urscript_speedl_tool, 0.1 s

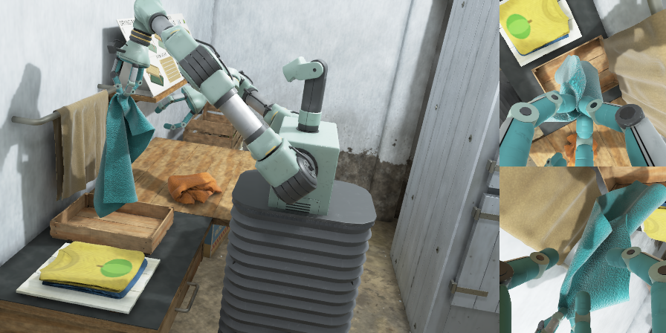R -235 398 1450, -81 50 -30, 43 17 -88, 56, tips 0 -36 147, 31 18 147, -31 18 147. L -334 313 1334, -26 96 -12, -96 -26 7, 6, tips 0 4 146, 10 -11 146, -14 -6 143. Base. Camera 1593, 4 35 94, 99 -11 0

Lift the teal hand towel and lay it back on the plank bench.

speedl(in_tool([0.010, 0.012, 0.025, 0.00, 0.00, 0.00]), a=5) # right
rq_move(167) # right
set_thumb([0.000, 0.047, -0.002]) # right
set_index([-0.043, -0.023, -0.001]) # right
set_middle([0.043, -0.033, -0.001]) # right
speedl(in_tool([0.000, 0.000, 0.000, 0.00, 0.00, 0.00]), a=5) # left
rq_move(215) # left
set_thumb([0.000, 0.000, 0.000]) # left
set_index([0.000, 0.000, 0.000]) # left
set_middle([0.000, 0.000, 0.000]) # left
set_base([0.000, 0.000, 0.00])
